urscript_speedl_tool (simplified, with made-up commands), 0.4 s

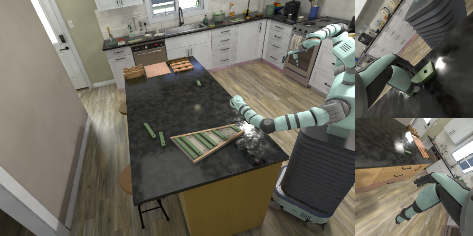R 725 634 1327, 0 100 0, -63 0 77, 81, tips 13 -10 103, 18 89 104, 3 90 105. L 413 959 1149, 0 100 0, -95 0 -30, 23, tips 13 -20 105, 17 -56 106, 3 -56 105. Base. Camera 976, -7 61 79, 99 12 0

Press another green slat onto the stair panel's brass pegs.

right: speedl(in_tool([0.000, 0.000, 0.000, 0.00, 0.00, 0.00]), a=5)
right: rq_move(0)
right: set_thumb([0.000, 0.000, 0.000])
right: set_index([0.000, 0.000, 0.000])
right: set_middle([0.000, 0.000, 0.000])
left: speedl(in_tool([0.001, 0.003, -0.064, 0.00, 0.00, -0.25]), a=5)
left: rq_move(232)
left: set_thumb([0.001, -0.025, -0.006])
left: set_index([0.000, 0.018, -0.005])
left: set_middle([0.000, -0.001, -0.002])
set_base([0.000, 0.000, 0.000])
